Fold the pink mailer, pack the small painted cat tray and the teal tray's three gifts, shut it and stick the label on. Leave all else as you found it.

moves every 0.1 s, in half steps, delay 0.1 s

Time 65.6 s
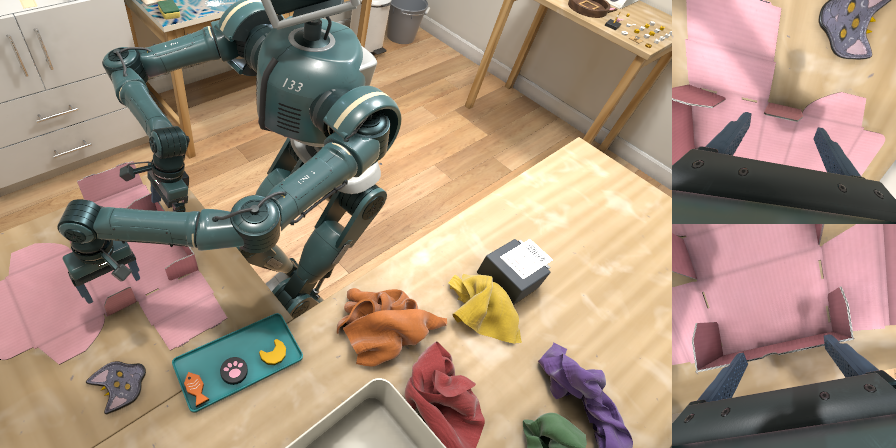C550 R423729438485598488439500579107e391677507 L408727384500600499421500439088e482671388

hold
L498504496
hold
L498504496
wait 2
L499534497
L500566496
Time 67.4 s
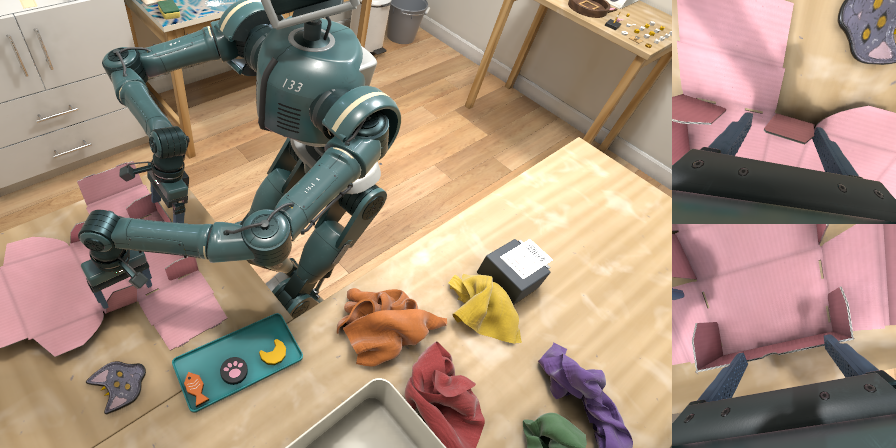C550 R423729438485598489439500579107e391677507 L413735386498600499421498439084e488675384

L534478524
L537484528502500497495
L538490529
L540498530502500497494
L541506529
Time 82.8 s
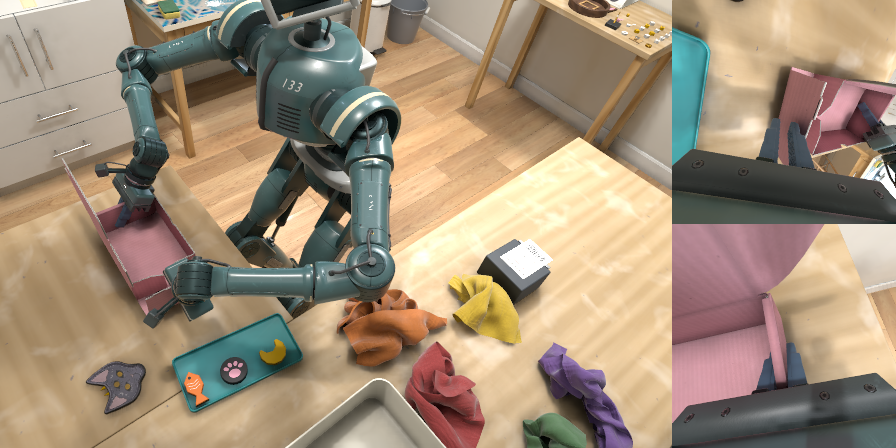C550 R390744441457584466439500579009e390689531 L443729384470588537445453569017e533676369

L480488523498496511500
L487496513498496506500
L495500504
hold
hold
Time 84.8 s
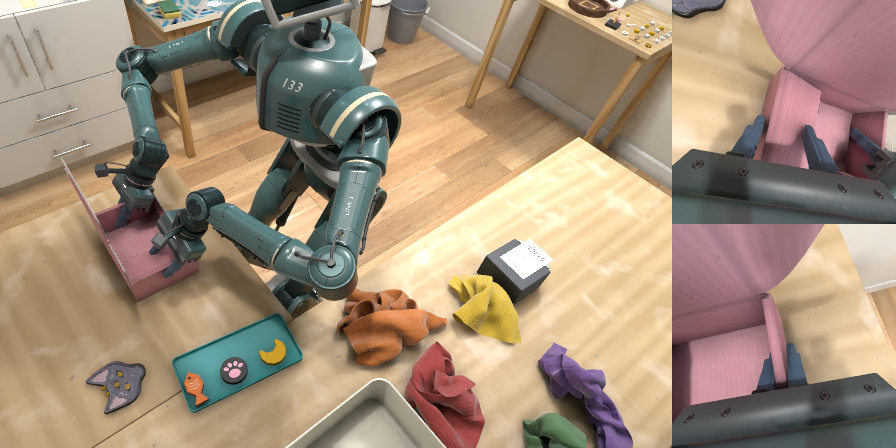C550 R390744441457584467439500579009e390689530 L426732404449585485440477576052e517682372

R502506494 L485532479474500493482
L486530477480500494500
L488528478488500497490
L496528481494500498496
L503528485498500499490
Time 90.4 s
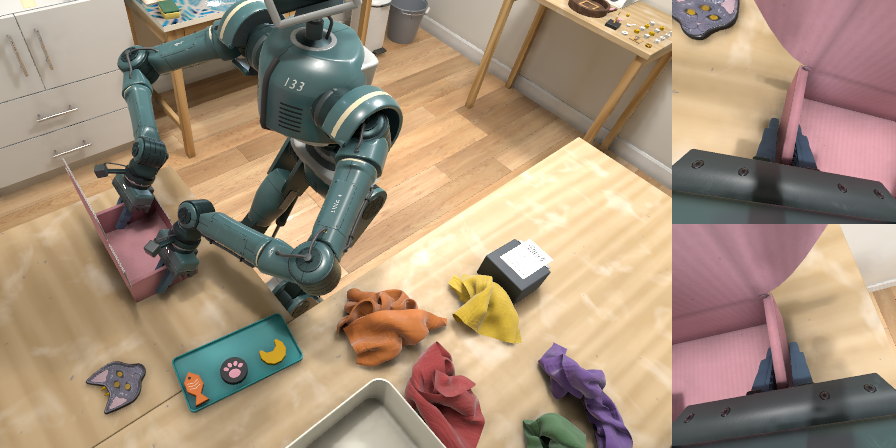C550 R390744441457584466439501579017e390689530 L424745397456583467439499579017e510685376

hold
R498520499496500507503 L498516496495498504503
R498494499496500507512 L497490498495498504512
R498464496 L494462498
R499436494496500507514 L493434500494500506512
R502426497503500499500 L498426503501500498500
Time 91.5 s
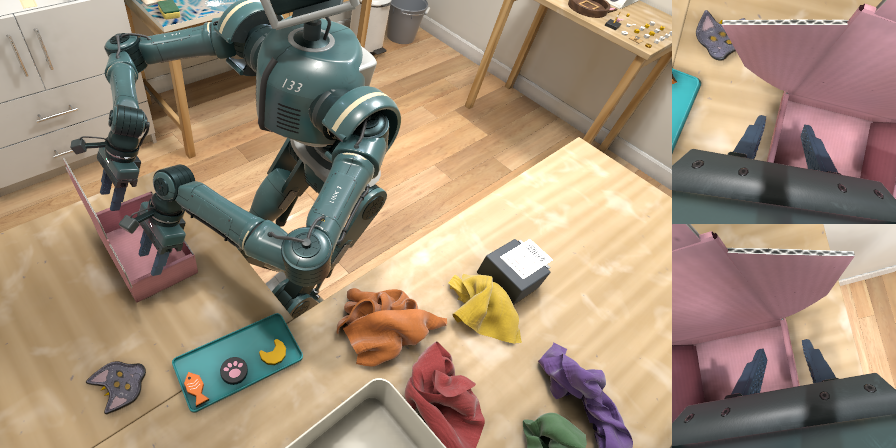C550 R391721440469592476438500579050e387678526 L424721398469592476438500579050e506673374

L500502500
hold
hold
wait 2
R501502503 L503502499
hold
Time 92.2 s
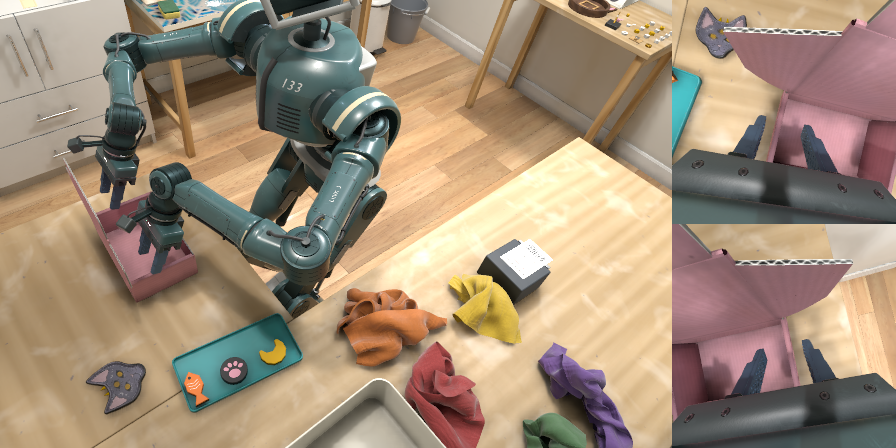C550 R391721441470593477439500579050e387677525 L424721398470593477438500579050e506672374

L500502500
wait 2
R507474533 L529496481504488498505
R512446567500500500496 L556490465508476495516
R515436584 L558490459512462496500
R515440588 L549498458517448496517
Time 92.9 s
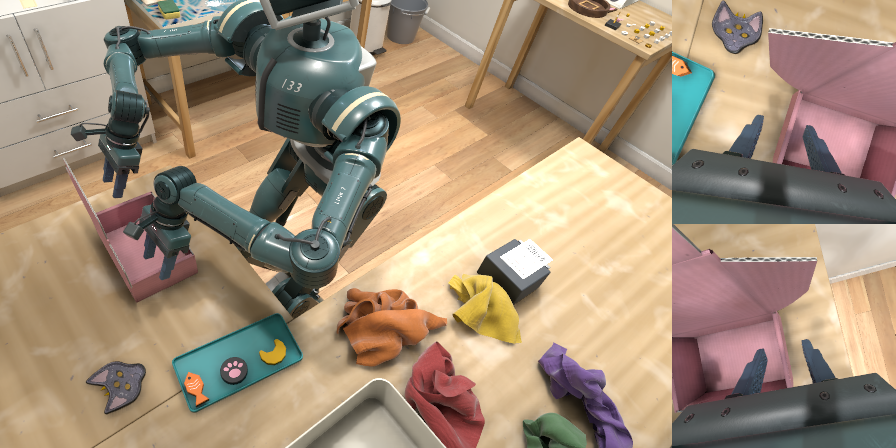C550 R393715448470592476439500579046e386674532 L430720394474594477431499573060e511672372

R515442588 L548504455519444496500
R515438588501500498496 L551502450519444493514
R515438588 L552502448519444493500
R515440588 L551502450518444495513
R515440588 L552502448518444495500
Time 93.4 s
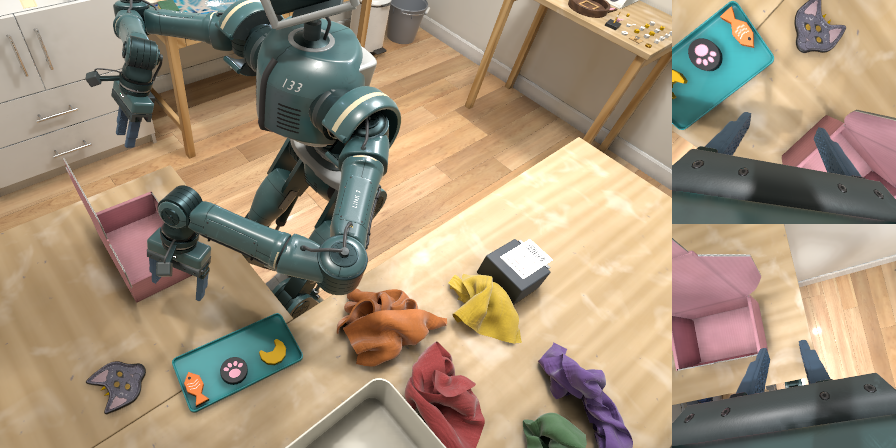C550 R397699470470592476438501579042e387666553 L443720382488598483406494533088e522672369

R515444584 L552502448520444494513
R510466551 L551502450520444494500
R504488517500500500497 L546500454516448494500
L527500470509470497500
L509500489503490499500
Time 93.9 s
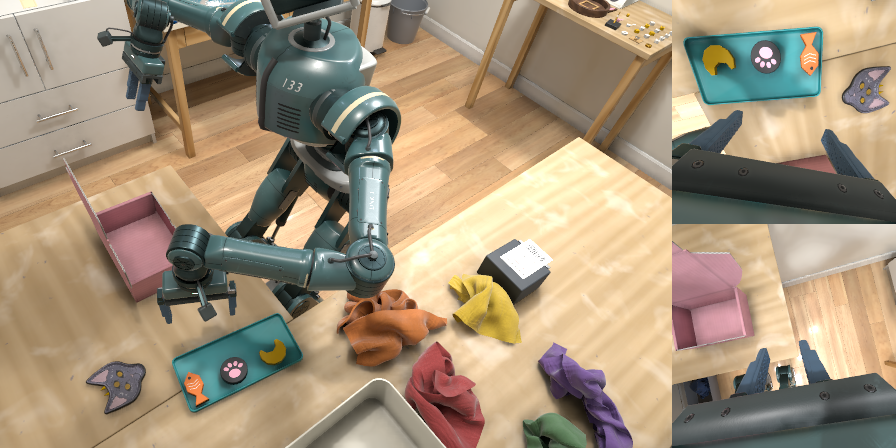C550 R400687488470592476438500579042e392661568 L458720366499600499403499474110e533672369

hold
L499502502
hold
hold
hold
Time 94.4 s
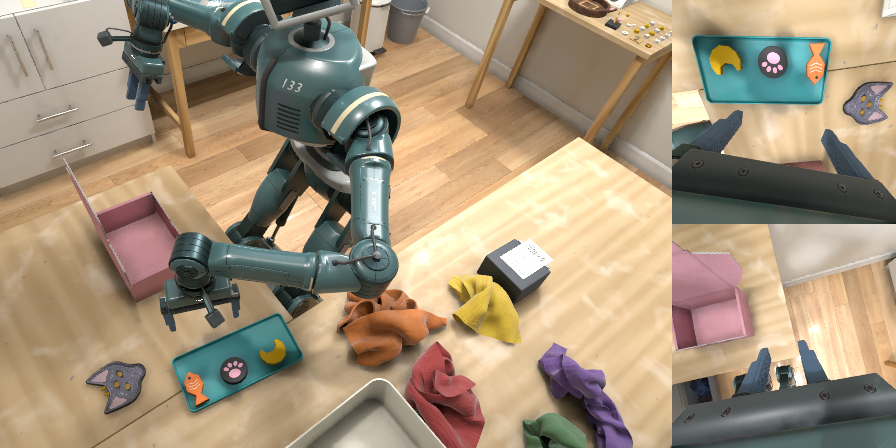C550 R400687488470592476438500579039e392661568 L459720365500600500405500470110e534672369

hold
hold
R499498502 L500498500
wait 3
B500502497
B500509487
R501500498 B501517474
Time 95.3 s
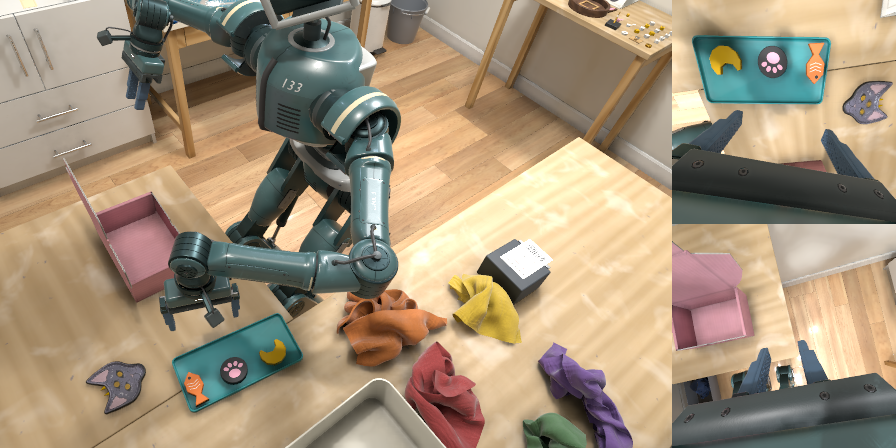C550 R400687489470592476439500579039e392661568 L459720365500600500405500470110e533672368

B502523465
B502525464
B502522468
B501515477
B500506490
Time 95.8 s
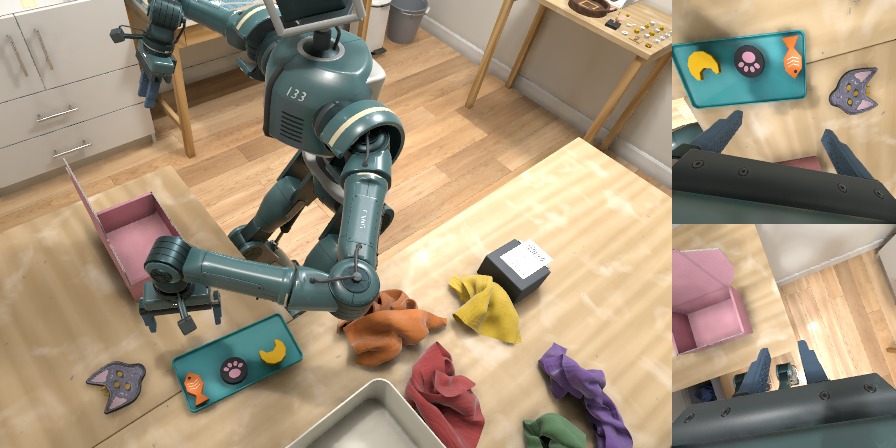C550 R406686491468592480448500586039e408661572 L450720362500600500402500482110e524672356

hold
R499500502
hold
hold
hold
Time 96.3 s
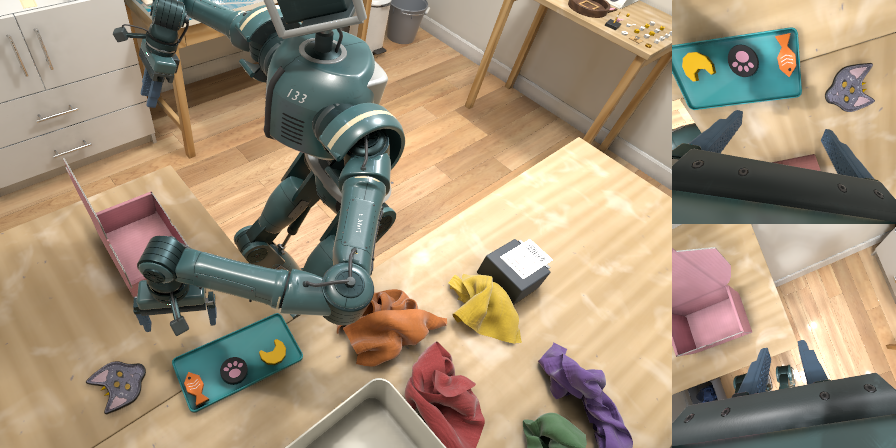C550 R407686492467592481450500587039e410661572 L448720362500600500401500483110e523672355

L470500481500486500500
L438500460500468500500
L423500450500458500500
L419500445500454500500
L422506447500450500500
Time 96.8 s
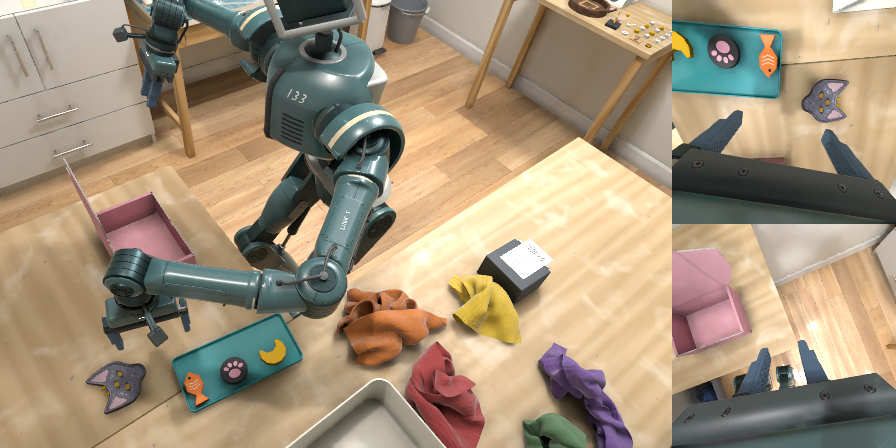C550 R407686492467592481450500587039e410661572 L435720353500600500408500460110e512672357

L429516455500452500500
L448540466500470500500
L466560478
L484548487497498501500
L493522496
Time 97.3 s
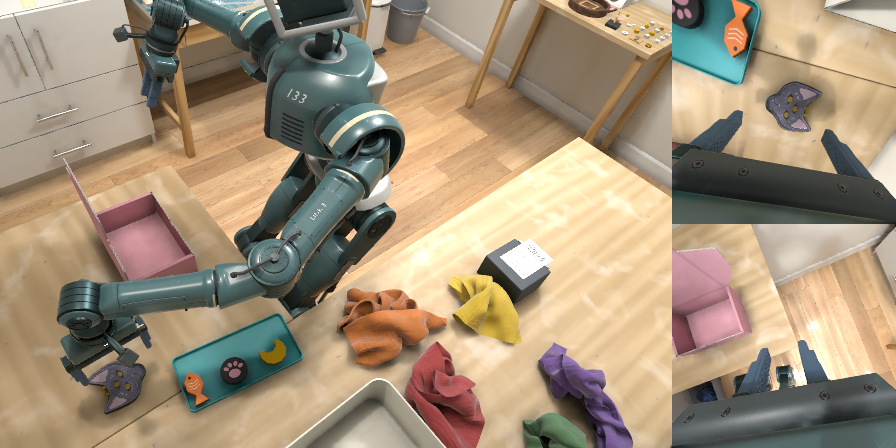C550 R407686492467592481450500587039e410661572 L421729344501600501423501436110e492673367

L497504498499500502500
hold
hold
hold
L499544497
L497584493
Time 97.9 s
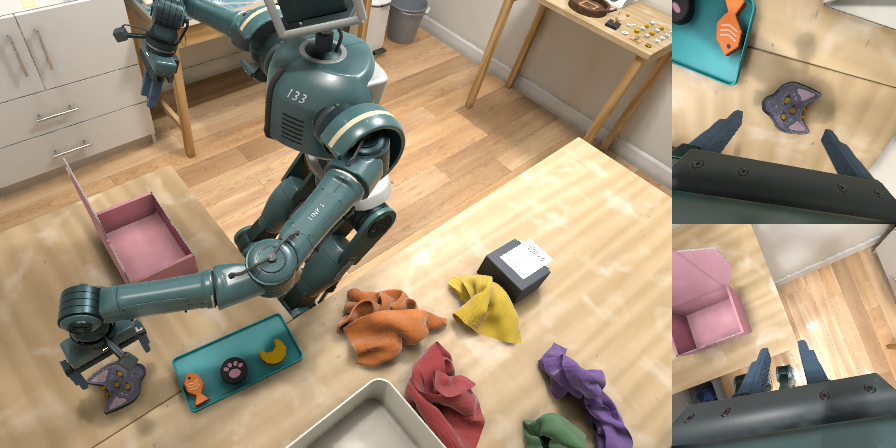C550 R407686492467592481450500587039e410661572 L420731344500600500423500436110e491674367

L498582496
L498554499500500500470
L500530500
L500516500
hold
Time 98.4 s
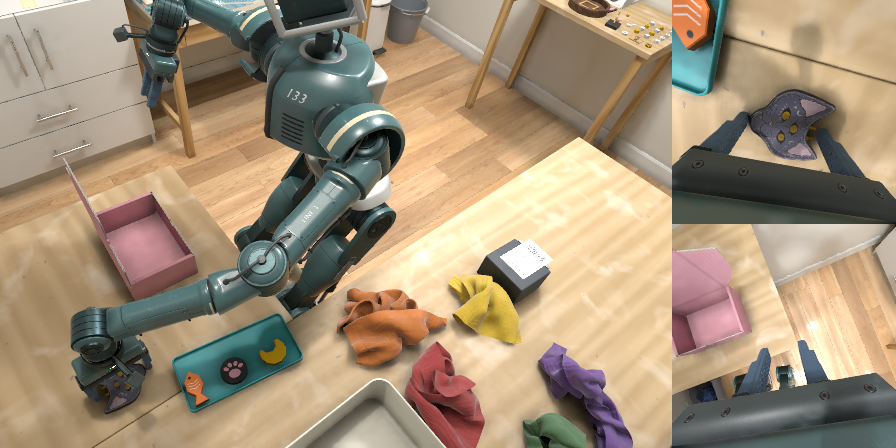C550 R407686492467592481450500587039e410661572 L419748343500600500423500436091e488681372

hold
hold
L503490499500498500491
L503470499
L500428500
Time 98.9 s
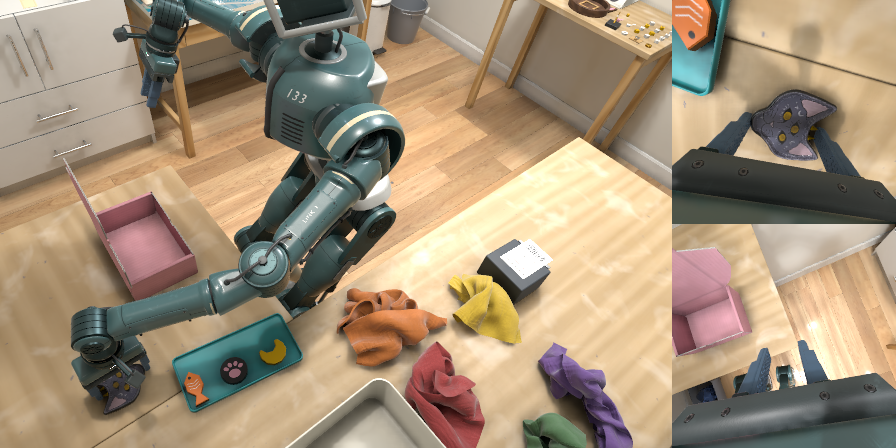C550 R407687492467593481450500587039e410661572 L420747343500600500423500436087e488681371

L502396504500502500500
L520390517500510500500
L542408534501518498500
L565444554501532498500
L579476570500544500500
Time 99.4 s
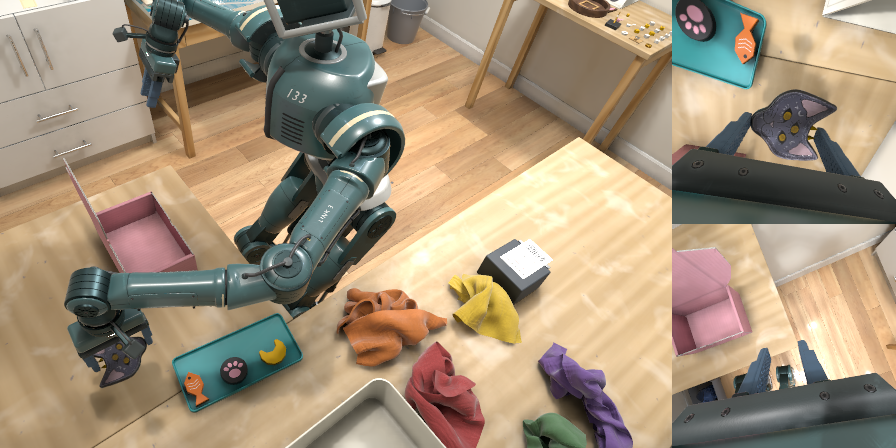C550 R407686492467592481450500587039e410661572 L426721348500600499417499444087e497671363

L586494577501548498500
L586500581501548498500
L566502593503554499500
L537502605503560499500
L494502606501558498500
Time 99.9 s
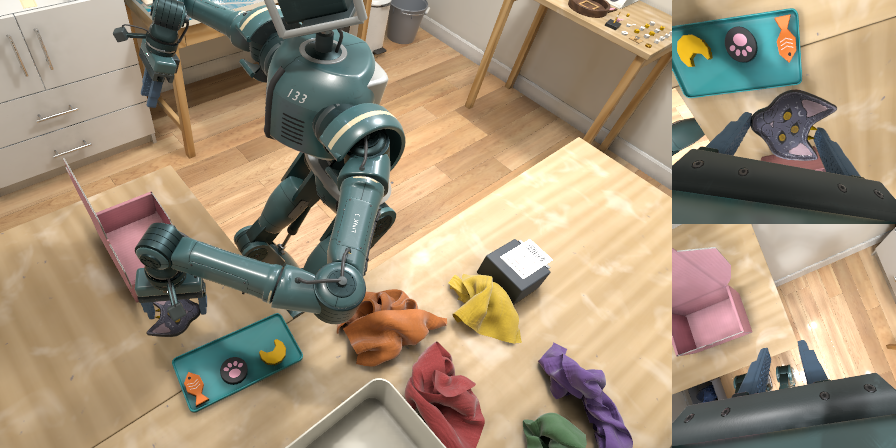C550 R407686492467592481450500587039e410661572 L447720371499600499401499489087e519672356

L453502603501554498500
L430500598501550498500
L423500593500546500500
L424500592500546500500
L424500592502546501500
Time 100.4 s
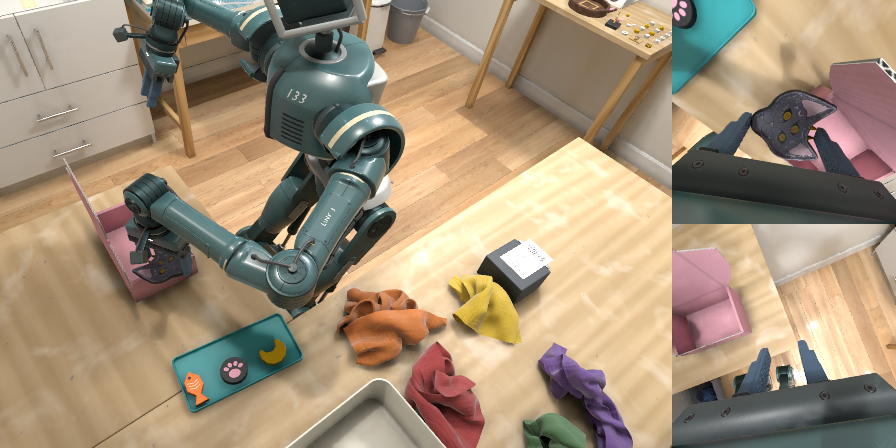C550 R407686492467593481450500587039e410661572 L434720396501600500406501533087e500674362

L423500591501546503500
L423500591501546503500
L424500592502546501500
L428500587500544500500
L453500555499528502500
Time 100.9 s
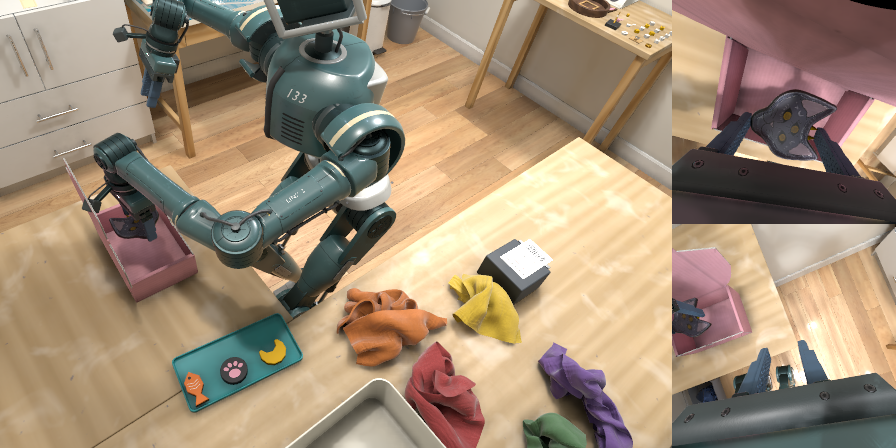C550 R407686492467592481450500587039e410661572 L411720424501600500432500574087e475673381

L484500518501510503500
hold
hold
L500536500
L500570500
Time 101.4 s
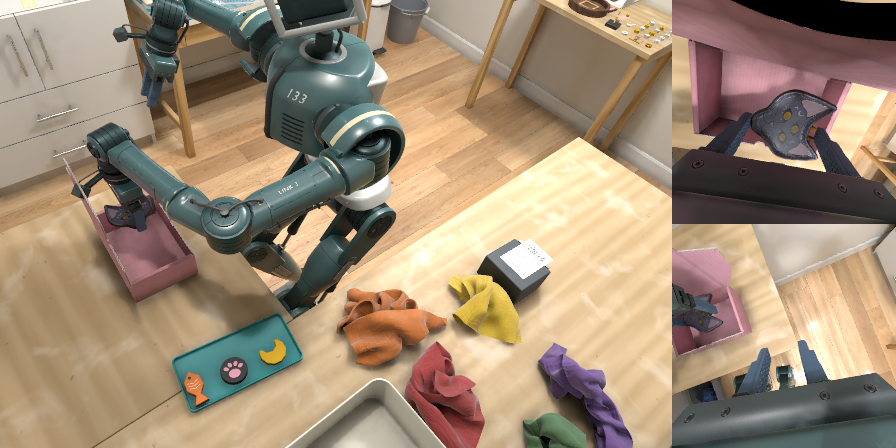C550 R407686492467592481450500587039e410661572 L407721428499600500439499579087e470672388

L500582500
L500576500
L500572500
L500566500
L500546500
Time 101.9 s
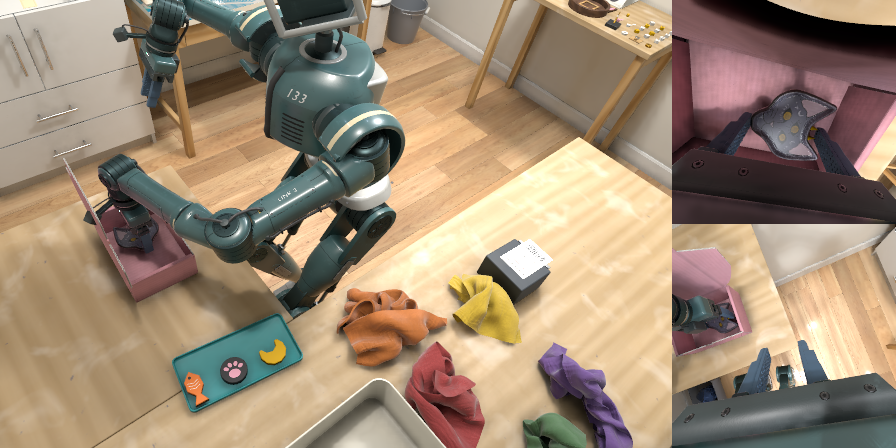C550 R407686492467592481450500587039e410661572 L407742428500600500439500579087e471681389

L500526500500500500510
L500512500
hold
hold
hold
hold
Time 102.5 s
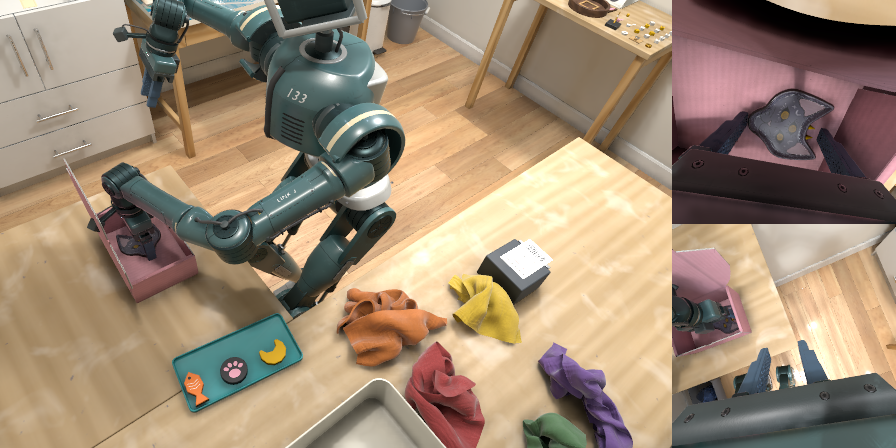C550 R407686492467592481450500587039e410661572 L407747429500600500439500579097e471684391

L501476498
L502442497
L502406497
L507392493500498500497
L529406466497488501500
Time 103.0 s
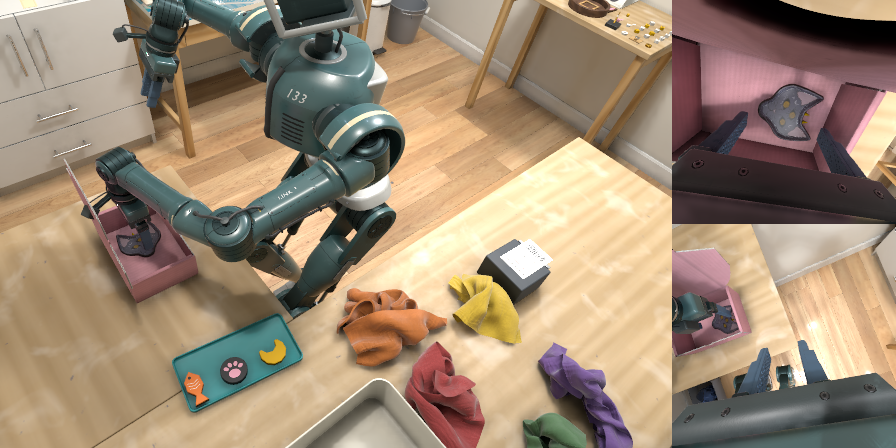C550 R407686492467593481450500587039e410661572 L408735428500600500439500579097e471679388

L556434436493478503500
L573466416492472502500e568494427
L580490409492468502495e583504427
L582502405491466503500
L583502404491468503497
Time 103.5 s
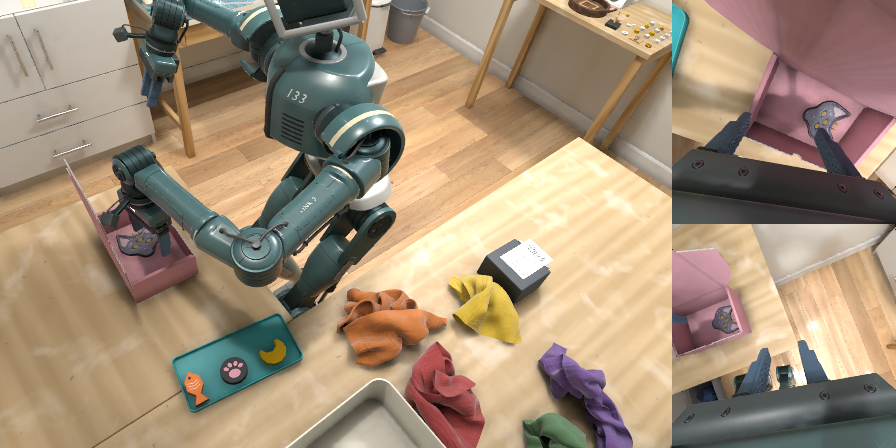C550 R407686492467592481450500587039e410661572 L425720408497600493422502562089e485672372

L582502405492468502500
L581500407492468502500
L581500407491468503500
L584502407491468503495
L584502407492468502500
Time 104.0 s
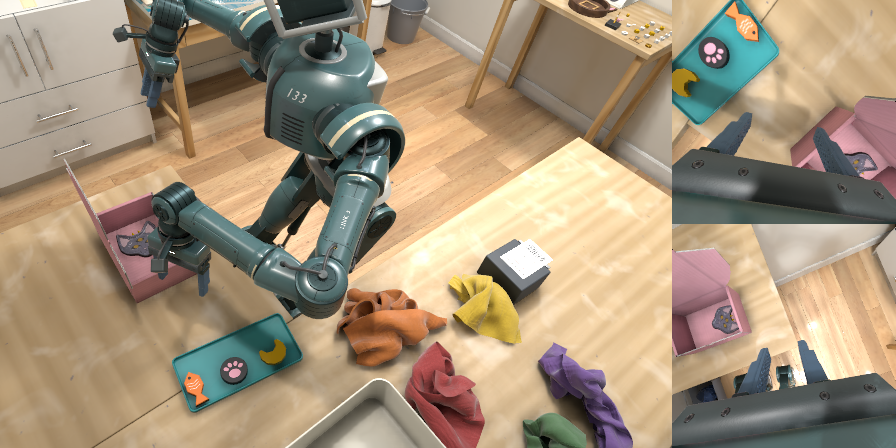C550 R407686492467592481450500587039e410661572 L447720382497599484406502535082e512671357

L581500407492468502497
L581500407491466503500
L582508410491466503500
L567532426493474503500
L545552448496484502500
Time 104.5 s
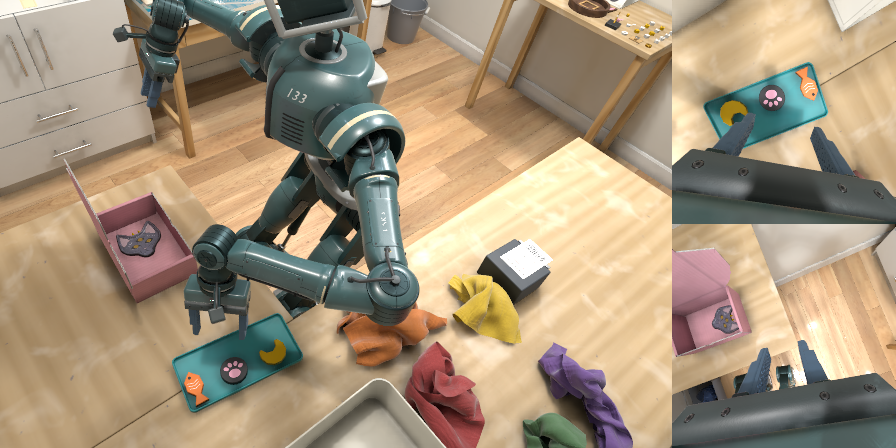C550 R407686492467592481450500587039e410661572 L469721356499597476400501505078e541668354

L523542472497492501500
L509518489
hold
hold
hold
L501544498
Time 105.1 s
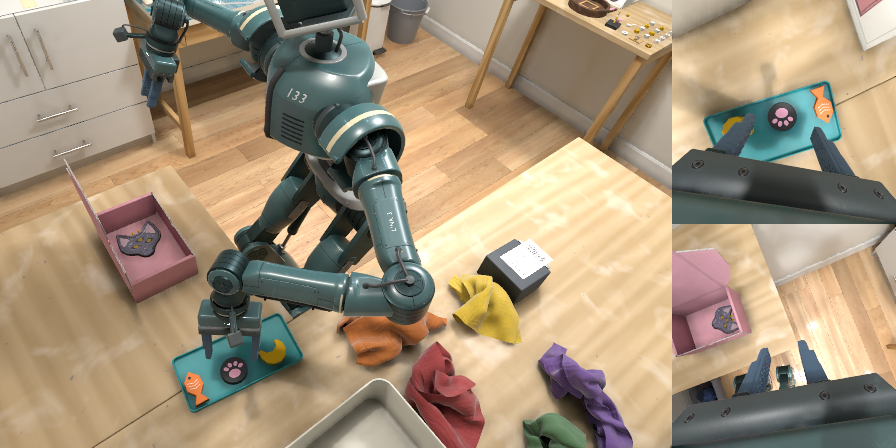C550 R407686492467592481450500587039e410661572 L474729351500597474400500499078e548669355

L502584497
L501580498
L500554500500500500470
L500530500
L500514500
